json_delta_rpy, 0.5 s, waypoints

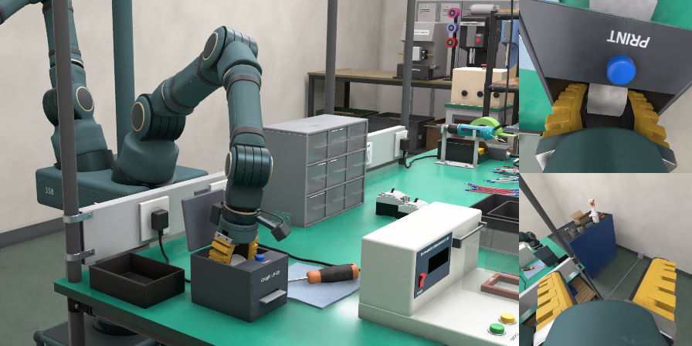R 412 -89 424, 65 69 -32, 72 -69 -4, 87. L 350 661 68, 0 -21 -98, 100 -1 0, 46. Camera 1258 1426 517, -77 -60 -23, -61 79 1

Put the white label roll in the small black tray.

{"left": {"position": {"x": -0.1, "y": 0.0, "z": 5.0}, "rotation": {"roll": 0.0, "pitch": 0.0, "yaw": 0.2}, "grip": 0.37}}
